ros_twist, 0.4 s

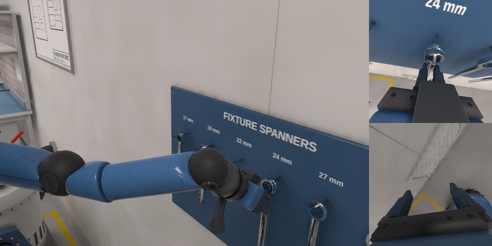R 521 -216 896, 39 0 -92, -65 -71 -27, 94. L 676 -311 1309, 75 0 -66, 0 -100 0, 18. Camera 154 -706 1732, 57 75 -33, 80 -60 0

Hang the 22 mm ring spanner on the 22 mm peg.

right_twist: {linear: {x: 0.000, y: 0.000, z: 0.000}, angular: {x: 0.00, y: 0.00, z: 0.00}}
right_gripper: {position: 0.094}
left_twist: {linear: {x: -0.013, y: -0.002, z: 0.011}, angular: {x: 0.00, y: 0.00, z: 0.00}}
left_gripper: {position: 0.000}
